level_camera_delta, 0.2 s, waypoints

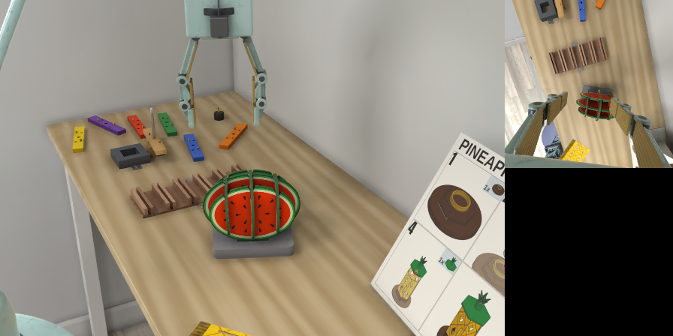R -66 486 1204, 0 100 0, 100 0 4, 109. Base. Camera 737, -1 45 89, 100 2 0

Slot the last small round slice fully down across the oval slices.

R500499500500500500540 B500500500
